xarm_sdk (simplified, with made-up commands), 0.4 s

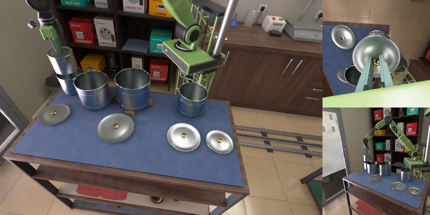R 862 15 1150, 0 0 -100, -30 -95 0, 16. Base. Camera 806 942 1610, -36 -59 -72, -88 47 6
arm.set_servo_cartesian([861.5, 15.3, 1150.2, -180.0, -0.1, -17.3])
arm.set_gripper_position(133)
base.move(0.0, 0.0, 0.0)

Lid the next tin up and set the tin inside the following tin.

arm.set_servo_cartesian([856.9, 13.5, 1136.8, -180.0, -0.2, -17.3])
arm.set_gripper_position(1)
base.move(-0.1, 0.0, 0.0)
